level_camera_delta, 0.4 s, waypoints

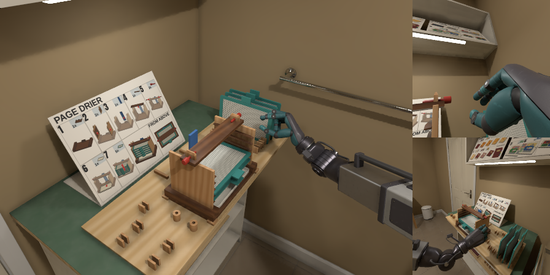R 200 517 829, -93 15 35, 11 -77 63, 16, tips 15 32 122, 24 63 123, 6 63 123, -8 31 78, -18 33 70. Base. Camera 695, 1 57 82, 100 -2 0

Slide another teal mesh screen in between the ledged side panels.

R476464605443543488501t500500500i500500500m500500500r500500500l500500501 B500500500
